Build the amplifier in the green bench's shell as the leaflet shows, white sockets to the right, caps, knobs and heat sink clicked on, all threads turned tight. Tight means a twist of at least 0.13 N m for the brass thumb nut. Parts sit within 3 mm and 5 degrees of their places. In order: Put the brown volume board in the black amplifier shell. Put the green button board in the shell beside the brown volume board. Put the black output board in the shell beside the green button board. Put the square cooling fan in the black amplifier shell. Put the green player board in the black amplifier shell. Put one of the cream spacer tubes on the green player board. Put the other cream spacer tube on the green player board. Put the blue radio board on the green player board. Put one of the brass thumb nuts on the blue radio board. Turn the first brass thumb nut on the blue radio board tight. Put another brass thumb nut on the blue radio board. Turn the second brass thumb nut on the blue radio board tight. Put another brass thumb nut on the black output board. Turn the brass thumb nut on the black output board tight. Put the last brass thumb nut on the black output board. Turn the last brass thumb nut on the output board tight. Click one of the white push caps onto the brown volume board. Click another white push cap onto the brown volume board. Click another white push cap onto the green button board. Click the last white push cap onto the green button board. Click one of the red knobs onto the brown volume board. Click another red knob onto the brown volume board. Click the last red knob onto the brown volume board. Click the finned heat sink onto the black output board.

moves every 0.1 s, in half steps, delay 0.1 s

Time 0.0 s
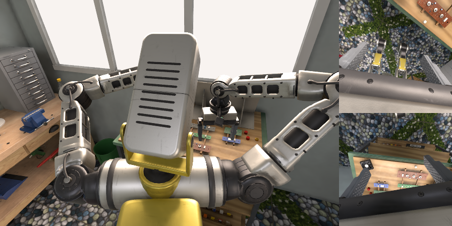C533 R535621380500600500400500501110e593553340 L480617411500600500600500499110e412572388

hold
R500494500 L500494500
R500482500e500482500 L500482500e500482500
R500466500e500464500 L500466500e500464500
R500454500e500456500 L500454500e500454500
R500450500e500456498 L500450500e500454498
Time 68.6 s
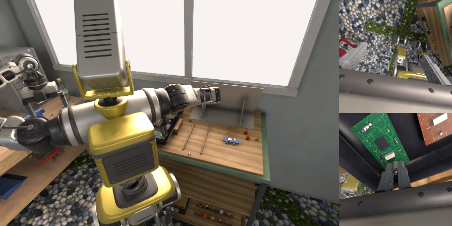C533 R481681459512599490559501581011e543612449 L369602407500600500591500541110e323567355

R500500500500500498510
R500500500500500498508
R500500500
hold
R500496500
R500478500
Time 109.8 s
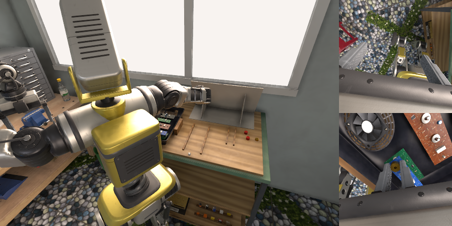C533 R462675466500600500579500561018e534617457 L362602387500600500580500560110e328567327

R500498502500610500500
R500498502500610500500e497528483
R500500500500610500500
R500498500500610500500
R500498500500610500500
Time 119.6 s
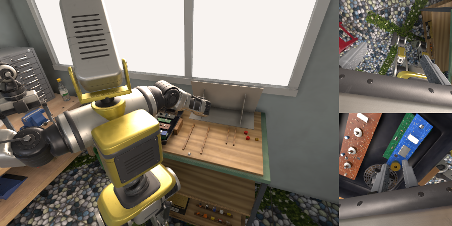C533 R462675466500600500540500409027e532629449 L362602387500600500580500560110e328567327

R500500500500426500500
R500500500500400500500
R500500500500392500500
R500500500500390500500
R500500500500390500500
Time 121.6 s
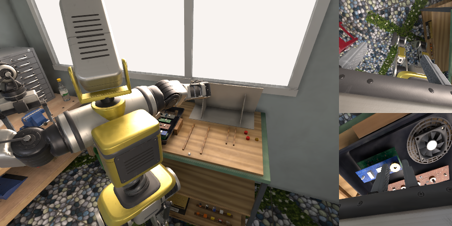C533 R462675466500600500410500543027e533610461 L362602387500600500580500560110e328567327

R500500500500390500500
R500500500500390500500
R500500500500390500500
R500500500500390498500
R500500500500390500500
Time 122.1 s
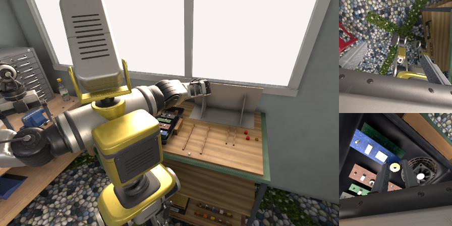C533 R462675466500600500417500445027e533608462 L362602387500600500580500560110e328567327

R500500500500410500500
R500500500500442500500
R500500500500470500485
hold
R500500500500498500500
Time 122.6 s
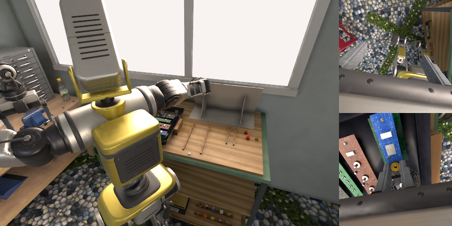C533 R462675466500600500462500408018e533607462 L362602387500600500580500560110e328567327

hold
R500500500500504500500
R500500500500512500500
R500500500500538500500
R500500500500576500500
R500500500500600500500
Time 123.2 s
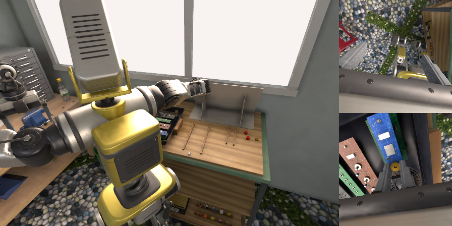C533 R462675466500600500450500413018e533607462 L362602387500600500580500560110e328567327

R500500500500608500500
R500500500500610500500
R500500500498610500500
R500500500498610500500
R500500500500610500500
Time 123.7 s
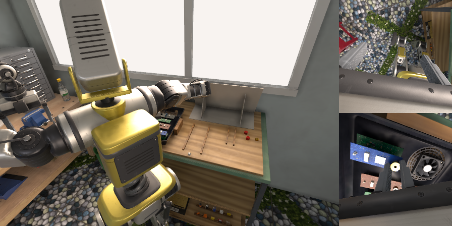C533 R462675466500600500400500493018e533609461 L362602387500600500580500560110e328567327

R498500500500610500500
R498500500500610500500
R498498500500610500500
R498498500500610500500
R498498500500610500500
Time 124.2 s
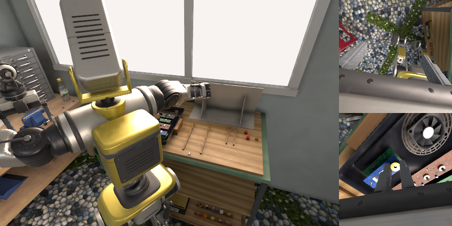C533 R462675466500600500443500582018e533611460 L362602387500600500580500560110e328567327

R500498500500610500500
R500498500500610500500
R500498500500608500500
R500498502500610500500
R500498502500610500500
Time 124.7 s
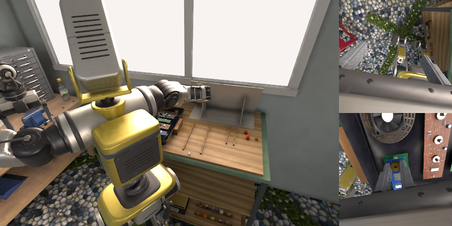C533 R462675466500600500540500592018e534614458 L362602387500600500580500560110e328567327

R500498502500610500500
R502500500500610500500
R502500500500610500500
R500498502500610500500
R500498502500610498500
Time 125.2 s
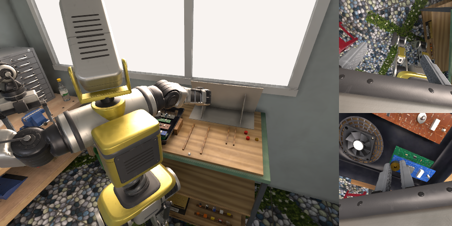C533 R462675466500600499599500514018e534618456 L362602387500600500580500560110e328567327

R500498500500610498500
R500498500500610500500e496530479
R500498500500610500500
R500498500500592500500
R500498500500558500500
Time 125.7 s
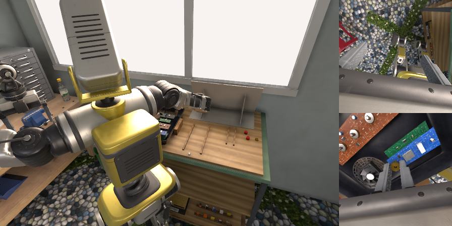C533 R462675466500600500563500422018e532626451 L362602388500600500580500560110e328567327

R500498500500528500500
R500498500500512500500
hold
hold
R500498500500498500510
